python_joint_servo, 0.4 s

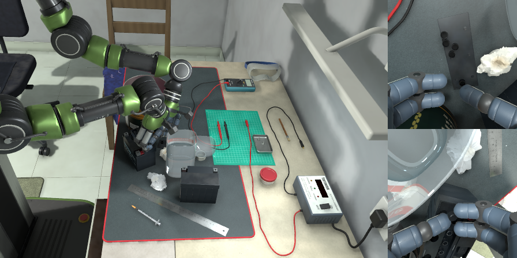R joints -32 10 81 17 -67 154, 464 45 88, -19 -11 -98, -54 -82 19, 3, tips 0 -10 129, 12 10 130, -12 8 130. L joints 0 15 65 36 -99 63, 520 157 41, 0 0 -100, -44 -90 0, 14, tips 0 16 129, 12 -15 131, -12 -15 131. Torso joints 724. Base. Camera 555 -709 862, 5 74 -67, 100 0 7
right.servo_j([-0.553, 0.182, 1.415, 0.292, -1.172, 2.694])
right.gripper.move(0.003)
right.move_thumb(0.000, -0.010, 0.129)
right.move_index(0.012, 0.010, 0.130)
right.move_middle(-0.012, 0.008, 0.130)
left.servo_j([0.007, 0.263, 1.139, 0.629, -1.720, 1.106])
left.gripper.move(0.014)
left.move_thumb(0.000, 0.016, 0.129)
left.move_index(0.012, -0.015, 0.131)
left.move_middle(-0.012, -0.015, 0.131)
torso.move(0.724)
base.move(0.000, 0.000, 0.000)

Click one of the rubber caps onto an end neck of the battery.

right.servo_j([-0.554, 0.182, 1.414, 0.291, -1.172, 2.696])
right.gripper.move(0.012)
right.move_thumb(0.000, -0.015, 0.130)
right.move_index(0.012, 0.015, 0.130)
right.move_middle(-0.012, 0.013, 0.130)
left.move_middle(-0.012, -0.016, 0.130)
